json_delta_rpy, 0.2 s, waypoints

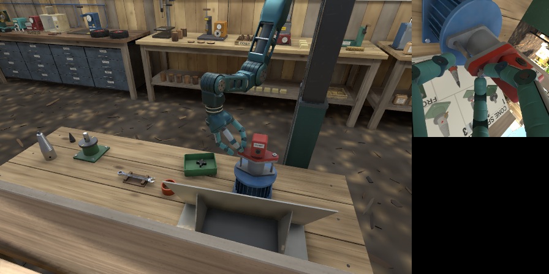R 116 414 205, -68 11 -72, -71 10 69, 33, tips 0 -46 153, 12 7 152, -12 7 153. Base. Camera 3 1066 692, 29 -78 -56, -94 -34 -1

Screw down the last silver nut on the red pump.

{"arm": {"position": {"x": -0.7, "y": -3.9, "z": -1.1}, "rotation": {"roll": -0.5, "pitch": 0.0, "yaw": -19.5}, "grip": 0.13, "thumb": {"thumb_x": 0.0, "thumb_y": 0.7, "thumb_z": -0.5}, "index": {"index_x": -3.0, "index_y": -1.4, "index_z": -1.5}, "middle": {"middle_x": 5.8, "middle_y": -3.3, "middle_z": -2.7}}, "base": {"forward": 0.1, "left": 0.0, "turn_left": 0.0}}
